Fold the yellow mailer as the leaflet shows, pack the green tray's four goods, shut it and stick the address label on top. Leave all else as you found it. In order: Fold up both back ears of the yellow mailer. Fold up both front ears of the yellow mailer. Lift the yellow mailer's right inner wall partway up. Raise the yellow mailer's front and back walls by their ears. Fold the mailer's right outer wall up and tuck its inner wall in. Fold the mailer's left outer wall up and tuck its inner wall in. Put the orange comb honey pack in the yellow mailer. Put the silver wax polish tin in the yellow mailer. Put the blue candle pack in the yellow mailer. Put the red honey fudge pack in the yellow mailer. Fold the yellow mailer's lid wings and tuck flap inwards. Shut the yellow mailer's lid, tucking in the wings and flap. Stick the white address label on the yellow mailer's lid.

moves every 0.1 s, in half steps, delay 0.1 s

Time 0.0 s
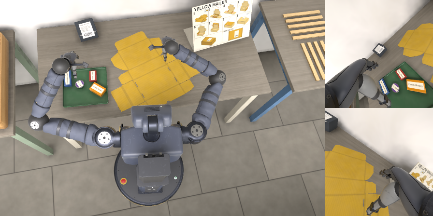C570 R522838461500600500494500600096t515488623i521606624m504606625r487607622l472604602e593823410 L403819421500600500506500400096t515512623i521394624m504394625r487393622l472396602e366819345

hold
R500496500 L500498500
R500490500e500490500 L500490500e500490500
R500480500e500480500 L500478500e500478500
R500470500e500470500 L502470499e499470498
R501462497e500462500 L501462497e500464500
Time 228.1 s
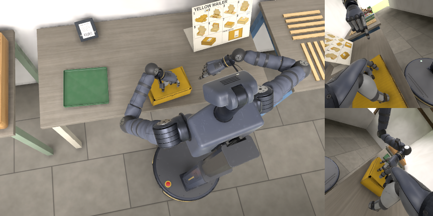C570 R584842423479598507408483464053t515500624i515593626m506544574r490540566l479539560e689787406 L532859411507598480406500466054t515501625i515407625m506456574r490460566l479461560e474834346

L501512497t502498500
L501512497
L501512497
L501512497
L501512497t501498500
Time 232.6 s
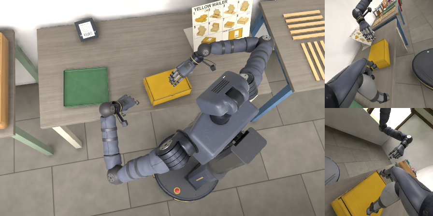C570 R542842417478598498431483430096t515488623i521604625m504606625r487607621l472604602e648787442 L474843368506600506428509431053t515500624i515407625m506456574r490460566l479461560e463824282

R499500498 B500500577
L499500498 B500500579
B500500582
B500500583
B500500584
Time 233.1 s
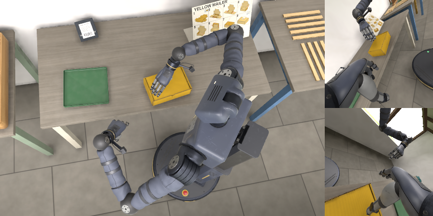C570 R516842402480598491455483412096t515488623i521604625m504606625r487607621l472604602e610787457 L465843335504600508452509413053t515500624i515407625m506456574r490460566l479461560e480824250

B501500585
B501500585
B500500585
B500500584
B500500583
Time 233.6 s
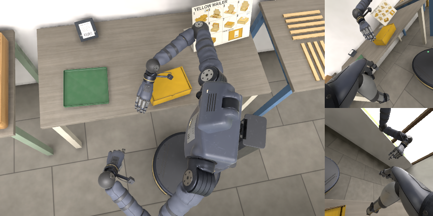C570 R493842378484598486485483403096t515488623i521604625m504606625r487607621l472604602e565787461 L466843299502600509482509402053t515500624i515407625m506456574r490460566l479461560e507824223

B500500581
B500500579
B500500576
B500500573
B500500570
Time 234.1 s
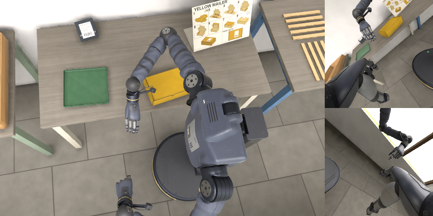C570 R480842350489598481515483403096t515488623i521604625m504606625r487607621l472604602e524787450 L478843267499600509512509401053t515500624i515407625m506456574r490460566l479461560e541824206

B500500567
B500500563
B500500558
B500500553
L499500503 B500500548
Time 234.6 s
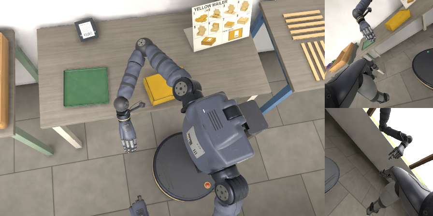C570 R476842326494598479538483409096t515488623i521604625m504606625r487607621l472604602e493787433 L494843244497600508535509407053t515500624i515407625m506456574r490460566l479461560e570824201

R499500503 B500500542
B500500537
B500500532
B500500526
B500500519
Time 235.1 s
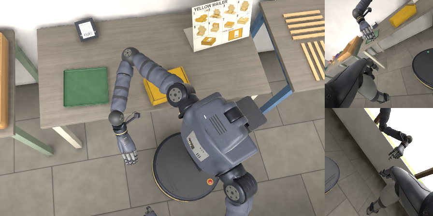C570 R476842312497598478551483416096t515488623i521604625m504606625r487607621l472604602e477787419 L506843233496600508549509413053t515500624i515407625m506456574r490460566l479461560e589824201

B500500513
R501500502 L499498503 B500500508
B501500501
B504500494
B508500486
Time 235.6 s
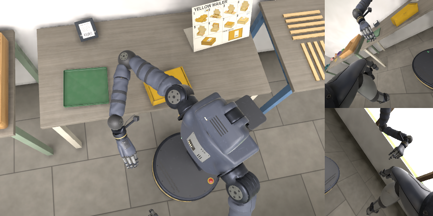C570 R477842308497598478554483417096t515488623i521604625m504606625r487607621l472604602e473787414 L509843231496600508551509415053t515500624i515407625m506456574r490460566l479461560e594824202

L497502499 B513500478
R496500502500502500500 B518499470
B522499463
L496500502 B525499458
B529499453
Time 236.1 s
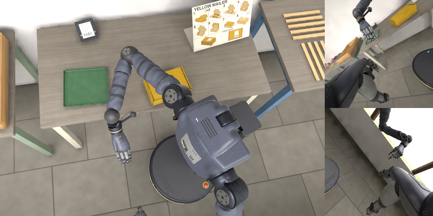C570 R469842314495598479545483412096t515488623i521604625m504606625r487607621l472604602e475786420 L494843234496600508543509410053t515500624i515407625m506456574r490460566l479461560e576824197

B533498445
B537498439
B540497435
B542497432
B544497428
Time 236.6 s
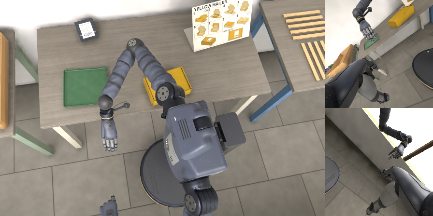C570 R451842331490598481522483404096t515488623i521604625m504606625r487607621l472604602e482787432 L456843248498600509520509402053t515500624i515407625m506456574r490460566l479461560e532824192

R501500502 B546497425
B548496421
L499500503 B549496418
B550496418
B550496419
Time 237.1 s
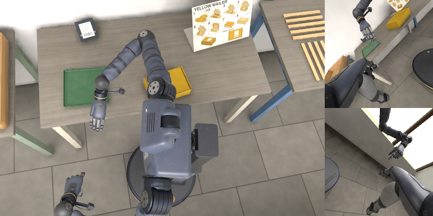C570 R436842358485598485493483402096t515488623i521604625m504606625r487607621l472604602e495786444 L416843277501600509490509401053t515500624i515407625m506456574r490460566l479461560e473824201

B550496419
B549496419
B548496420
B547496423
B545496427
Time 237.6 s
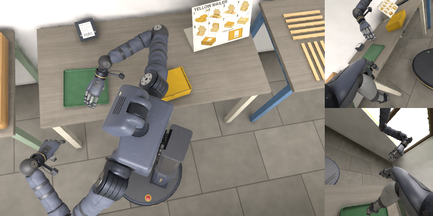C570 R429842389481598490463483409096t515488623i521604625m504606625r487607621l472604602e512786453 L385843318504600508460509409053t515500624i515407625m506456574r490460566l479461560e415824228

B543496431
B540496435
B537497440
B534497446
B531497452
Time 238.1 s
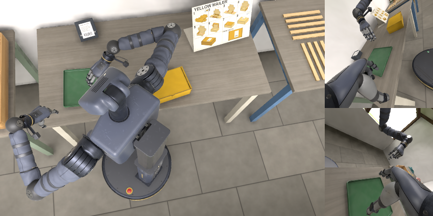C570 R432842416479598495441483421096t515488623i521604625m504606625r487607621l472604602e529786456 L370843359506600507438509422053t515500624i515407625m506456574r490460566l479461560e375824265

B527498458
L501500497 B522498467
B518498474
L500498496 B514499479
B510499486
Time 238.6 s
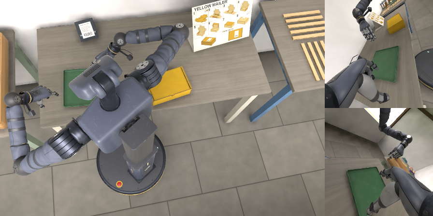C570 R436842431478598498429483431096t515488623i521604625m504606625r487607621l472604602e539786455 L367843383507600506427509432053t515500624i515407625m506456574r490460566l479461560e356824292

R499500498 B505499492
hold
hold
hold
hold
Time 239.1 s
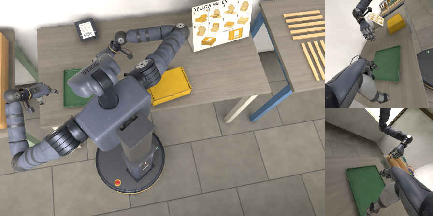C570 R436842432478598499428483432096t515488623i521604625m504606625r487607621l472604602e539787456 L366843386507600506426509433053t515500624i515407625m506456574r490460566l479461560e353824297

R498500501
hold
hold
hold
R492502544496512506500t500512501i500493500m500492500r500491500l500495503 B500500500
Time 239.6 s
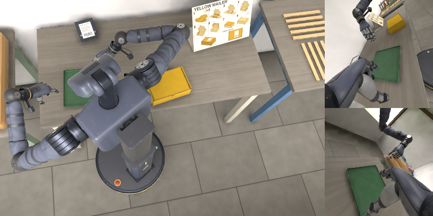C570 R436842432478598499428483433096t515488623i521604625m504606625r487607621l472604602e540787456 L366843386507600506426509434053t515500624i515407625m506456574r490460566l479461560e353824297

R482502588491522513500t500516501i500488500m500488500r500487500l500492504
R478504608489526514500t500514501i500488500m500488500r500487500
R478504608489528514500t499512500i500488500m500488500r500487500l501493503
R478504603489528514500t499513500i500487500m500488500r500487500l501492503
R478504603492528515500t500512500i500488500m500488500r500487500l500484503
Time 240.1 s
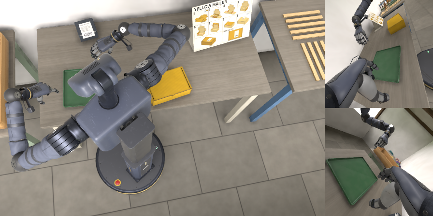C570 R431842456467594496418469451066t515507625i521587625m504590625r487589621l472594607e540788455 L366843387507600506426509434053t515500624i515407625m506456574r490460566l479461560e353824297

R478504603492528515500t500511500i500488500m500488500r500488500l500484501
R478504603489526514500t500508500i500495500m500489500r500494500l500488500
R478504603489526514500t500502500i500495500m500495500r500495500l500497500e470526507
R477504601491528513500t500502500m500496500r500497500l500498500e465524510
R477502601492528515500t500504499i500496500m500499500r500497500l500498500
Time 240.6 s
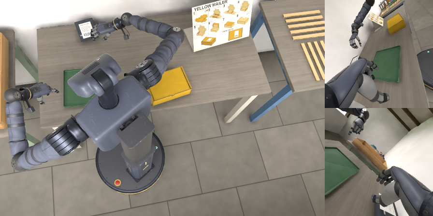C570 R424843485453588497414454477039t515520625i521574625m504574625r487575621l472577609e534795456 L366843387507600506426509434053t515500624i515407625m506456574r490460566l479461560e353824297

R477504601492528515500t500502500i500499500m500498500
R479506601491528513500t500505499i500497499
R478504594491526513500t500499500i500501500
R487502557495516509500
R495500518499506503500
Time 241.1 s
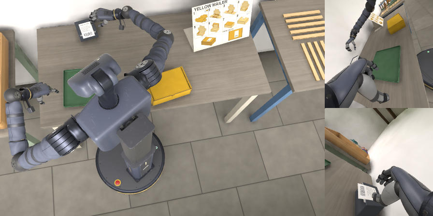C570 R418844511442582501418442502033t515523624i521571625m504572625r487573621l472574609e521804458 L366843387507600506426509434053t515500624i515407625m506456574r490460566l479461560e353824297

hold
hold
R500500500
hold
R502510490501498506500
